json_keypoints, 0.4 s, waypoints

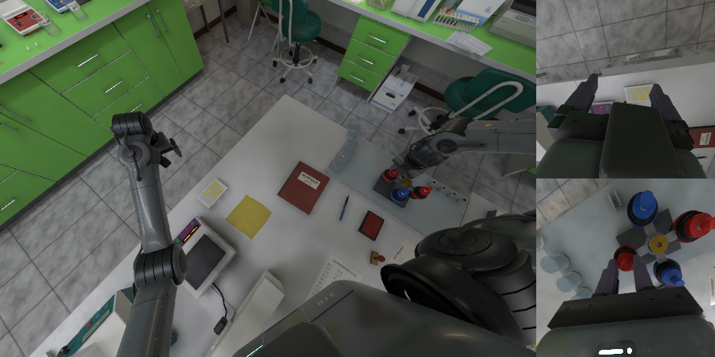R 197 -630 147, 2 -26 -97, -100 -9 1, 28. L 662 146 228, 14 10 -98, 4 -99 -10, 94. Camera 208 -28 813, 31 -18 -93, -50 -86 0
{"right": {"points": [194.9, -598.9, 262.7, 220.9, -628.1, 146.7, 172.8, -632.5, 147.1]}, "left": {"points": [645.8, 133.1, 346.1, 664.6, 88.8, 222.3, 660.2, 202.2, 233.5]}}

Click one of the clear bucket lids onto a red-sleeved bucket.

{"right": {"points": [198.0, -597.4, 285.5, 224.0, -626.5, 169.5, 176.0, -631.0, 169.8]}, "left": {"points": [645.8, 133.1, 346.2, 664.6, 88.8, 222.3, 660.2, 202.1, 233.6]}}
